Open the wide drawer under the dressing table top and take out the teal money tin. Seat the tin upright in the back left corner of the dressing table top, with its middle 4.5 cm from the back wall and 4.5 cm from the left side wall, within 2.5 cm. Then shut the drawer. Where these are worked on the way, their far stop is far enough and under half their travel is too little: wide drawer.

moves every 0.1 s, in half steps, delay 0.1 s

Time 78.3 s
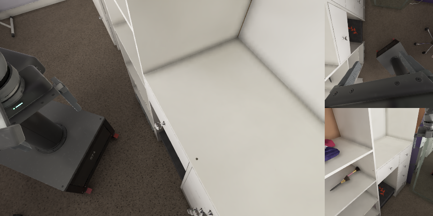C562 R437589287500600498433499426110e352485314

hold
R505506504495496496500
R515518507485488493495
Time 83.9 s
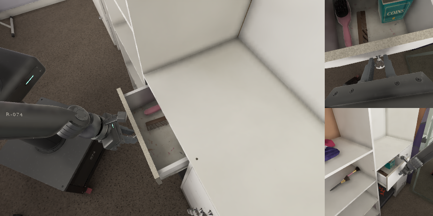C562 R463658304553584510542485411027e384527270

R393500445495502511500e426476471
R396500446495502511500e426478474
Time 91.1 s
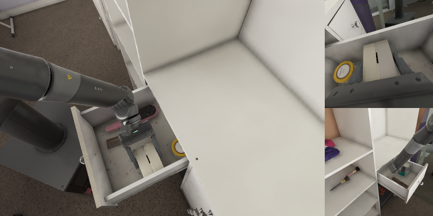C562 R481660283537552423410500456072e416544296

R500500500500502500490
R498494501500502500490
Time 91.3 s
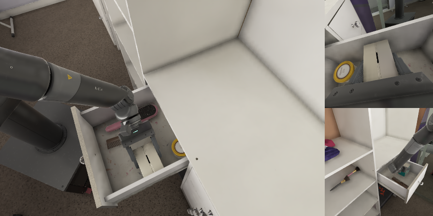C562 R481659283537552423410500456072e416544296

R500482507500500500490
R502466510
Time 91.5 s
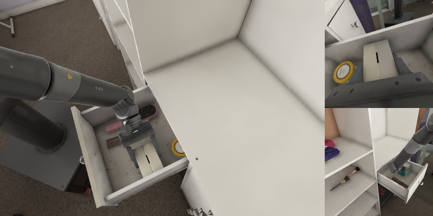C562 R480658283537552423410500457072e415543296

R502450516
R501442519e484462509
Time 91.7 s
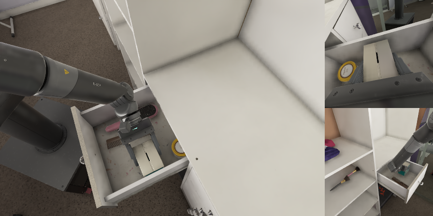C562 R481655284537553423410500457072e415542297

R503448518
R501462512
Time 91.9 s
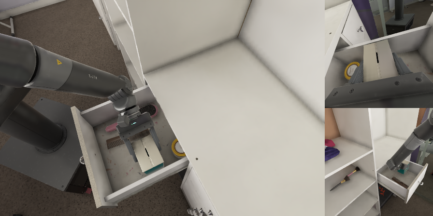C562 R481649287537553423410500457072e413537298

R503478508
hold
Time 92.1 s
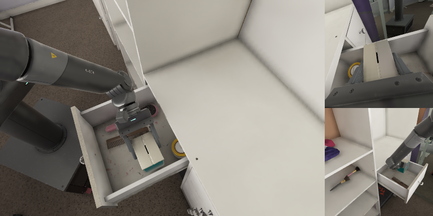C562 R481646288537553423410500457072e411534299

hold
hold
hold
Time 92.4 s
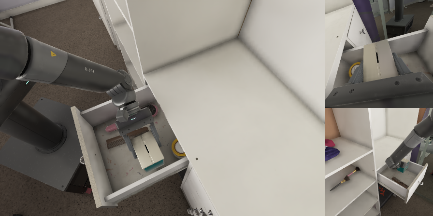C562 R481646288537552423410500457072e411534299

hold
R500472510
R501446519
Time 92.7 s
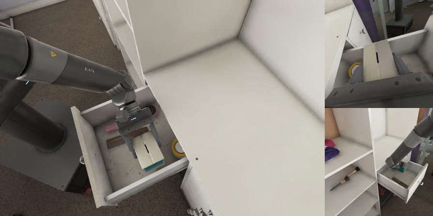C562 R481645288537553423410500457072e411534299

R502430520
R502430516499498498500e471456508
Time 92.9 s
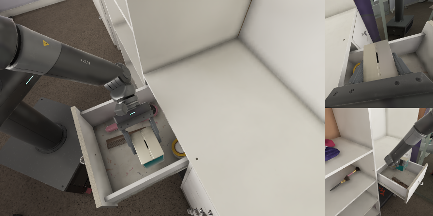C562 R481639290537553423410500457072e410530300

R507418517499490498500
R515408518498482501500
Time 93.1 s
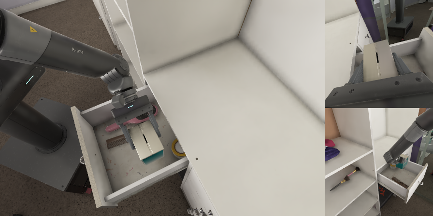C562 R482629292540552424411500454072e404522302

R524414527500472500500
R530430533500466500500
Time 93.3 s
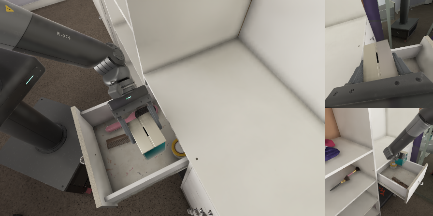C562 R484622294544552427414500448072e401518303

R536446538499462498500e463466499
R539460541499462498500
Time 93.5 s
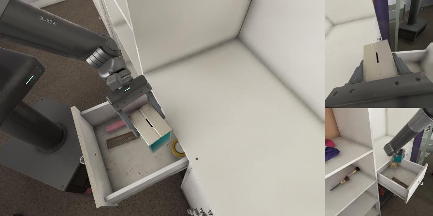C562 R487615298553552434422500437072e396513304

R542470542499462498500
R542476546500462500500
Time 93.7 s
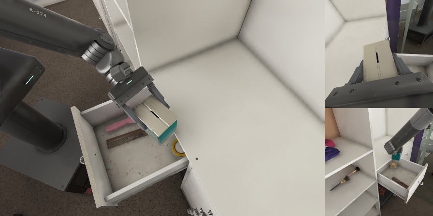C562 R491611303562552442432500427072e393510303

R545482547500462500500
R547486550500462500500
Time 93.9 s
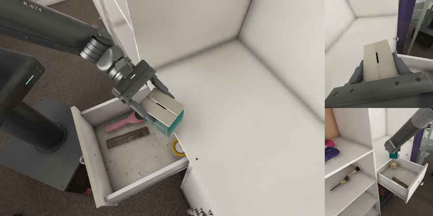C562 R496609307570552451442500418072e392509303

R551492552500462500500e504512485
R552494554499462498500
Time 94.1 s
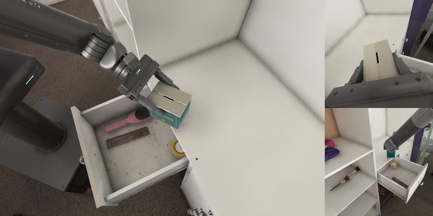C562 R501608313576552461454500411072e392509303

R555498554499462498500
R557500557502460499500
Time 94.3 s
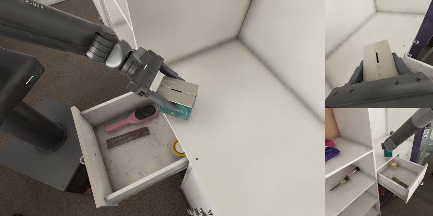C562 R507608318581552471467499406072e393511301

R559502559502462499500
R560504561500462500500
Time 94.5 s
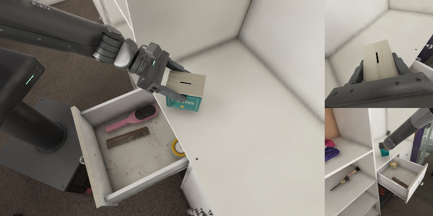C562 R513608324584552484481500402072e394513300

R563504566500462500500
R566506566502462499500
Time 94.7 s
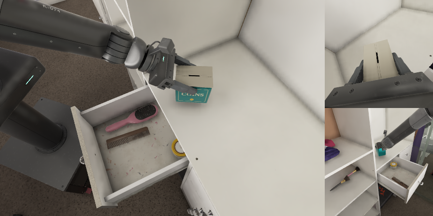C562 R519609331585552495495500400072e397516299

R568508569502462499500
R570510568500462500500
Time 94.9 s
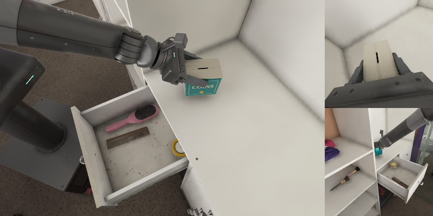C562 R526610338585552507509500400072e401520299

R571510573499462498500e549564504
R571508573500462497500e552568512
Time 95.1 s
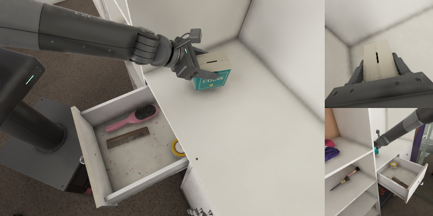C562 R534611345583553519523500403072e406525300

R572508571502462499500
R572506574500462500500e555550569
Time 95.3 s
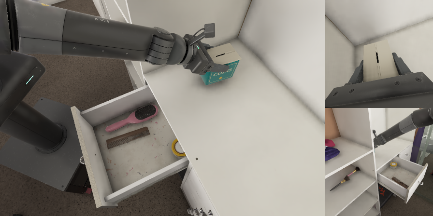C562 R543612355578552533539500408072e414535304

R567504571500464500500e554550580
R559500563502468499500e547554574
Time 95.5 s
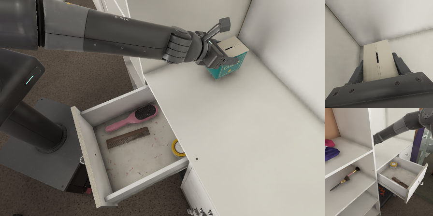C562 R548613361574553541549500413072e417537308

R544498549500476497500
R531498537500484497500
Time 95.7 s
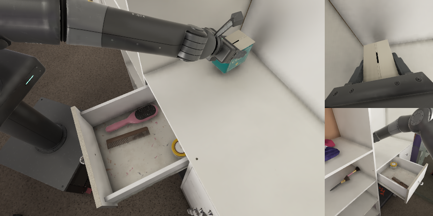C562 R554613367569553550558500419072e422543316

R517496517500492500500
hold
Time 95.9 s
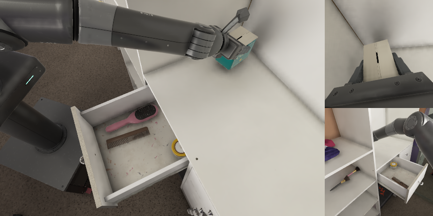C562 R557613370567552553562500422072e425547321

hold
hold
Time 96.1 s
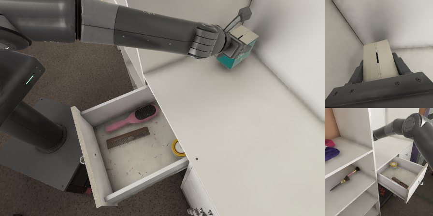C562 R557613371566553553563500422072e426548322

R500498500502500499500
hold
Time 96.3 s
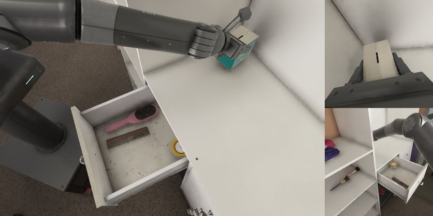C562 R557612370566553553563500422072e425548322

R503500508
R507500524
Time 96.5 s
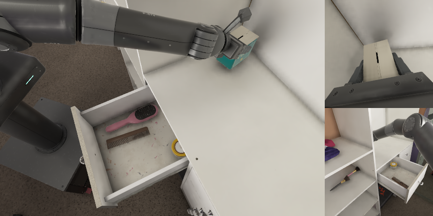C562 R557613370567552553563500422072e426549322

R513504540
R517506545
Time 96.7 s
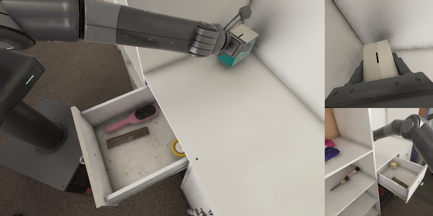C562 R559613375566552553563500422072e427550326

R516510547
R516512540
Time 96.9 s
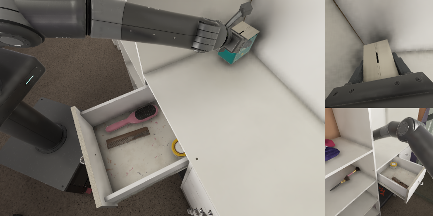C562 R560614379566552554563500422072e428552328

R512514531
R507518520
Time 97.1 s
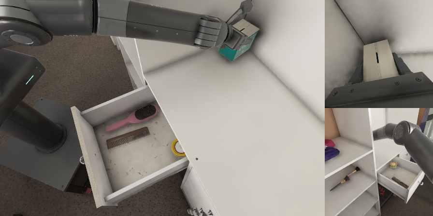C562 R562616383566552553563500422072e429555332

R504510512
hold
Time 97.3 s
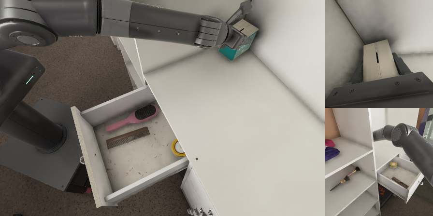C562 R563618385566552553563500422072e430557334

R500500500
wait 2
R500502500500500500510
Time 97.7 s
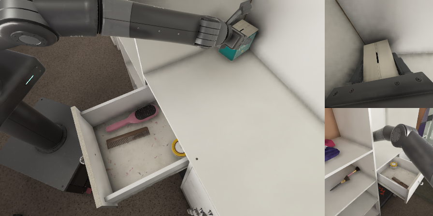C562 R563618385567552553563500422072e430558335

R500502500500500500508
hold
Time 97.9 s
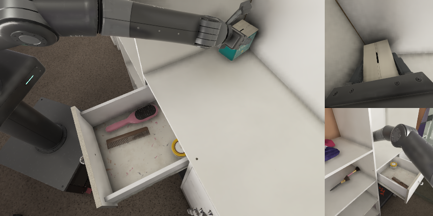C562 R563618385567552553563500422072e430558335

hold
hold
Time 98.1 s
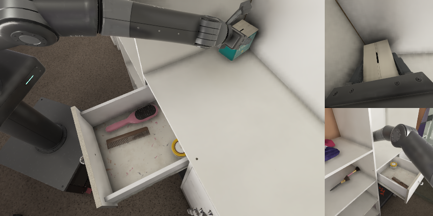C562 R563618385567552553563500422073e430558335

hold
R494490495
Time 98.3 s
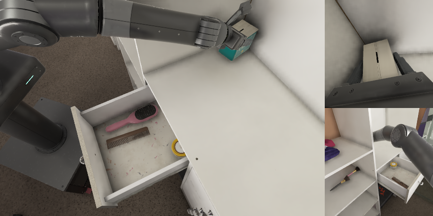C562 R563618385567552553563500422080e430558335

R484474487
R470454475
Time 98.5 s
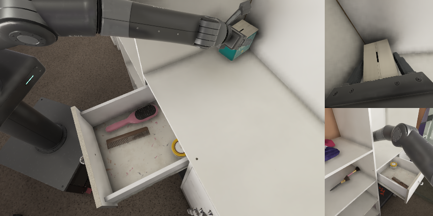C562 R562617384567552553563500422080e430557334

R455440463
R438444450500500503500
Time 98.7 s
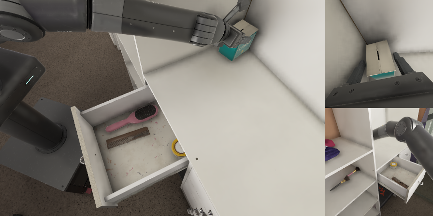C562 R558612381567552553562500422080e427551331

R421462443497500507500
R412482437494500509500
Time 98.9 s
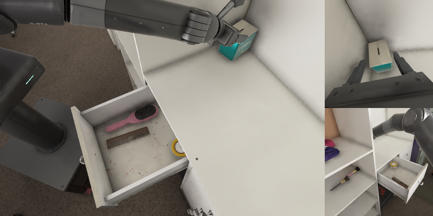C562 R551606376566553553562500422080e423541325

R408496435492500510500
R406504436494500512497
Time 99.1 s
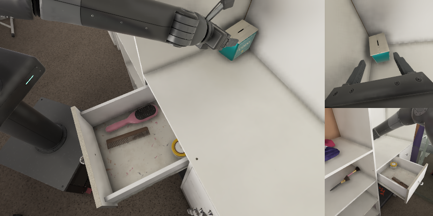C562 R542605369565556551562500422080e417532319

R405510435495500511500
R405512435495502511500
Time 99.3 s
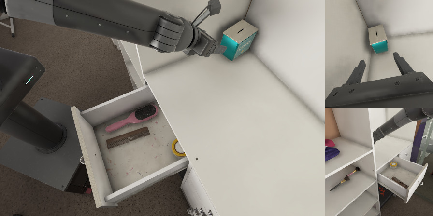C562 R532605362563560550562501421080e411525313

R406514436495502511489e441454454
R406514439494500509483e441458458
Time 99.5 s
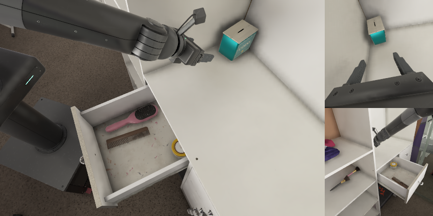C562 R522607355561563548561501421074e404519308

R405516435494500509500e439460462
R405514437494502509493e438460468
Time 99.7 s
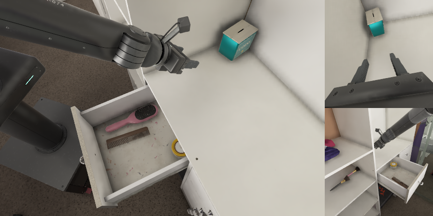C562 R512608349560565547561501421061e398515303

R405514437495502511500e438464470
R405514437495502511493
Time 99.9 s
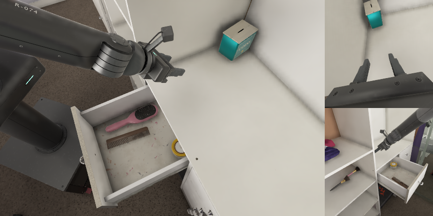C562 R502610342558568544560501420054e391510299

R405514437496502508500
R406516439496502508492
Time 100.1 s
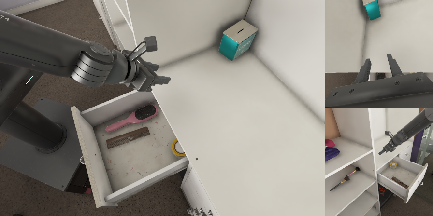C562 R491611336556571543559502419047e385507296

R406516439496502508500
R405516442496500508493
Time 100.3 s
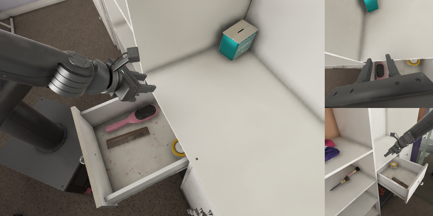C562 R479613328554573541558502419039e374502292

R405518437496502508500
R406520439496502508491
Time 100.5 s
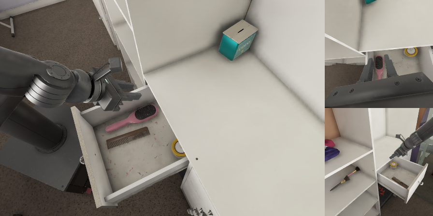C562 R471615323553575540558502418032e371501291

R407522441495502506500
R407528441495502506491
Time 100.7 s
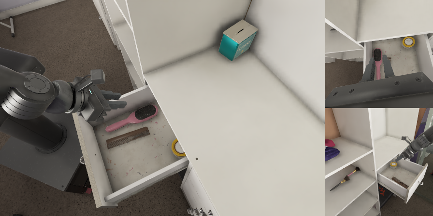C562 R461617317551577538557503418023e365499290

R409532440495504506500e447496476
R410536441497504507492
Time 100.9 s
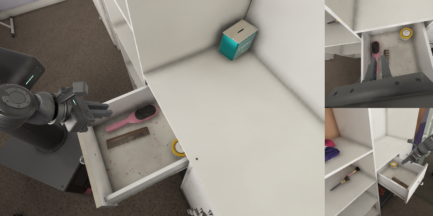C562 R449621309550579535555502417014e356497287

R413542442497502507500
R415550445495502506494
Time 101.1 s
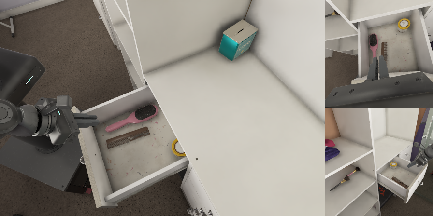C562 R440625303549580534555502416003e351498283

R420560446493504507500
R429568452493504507500
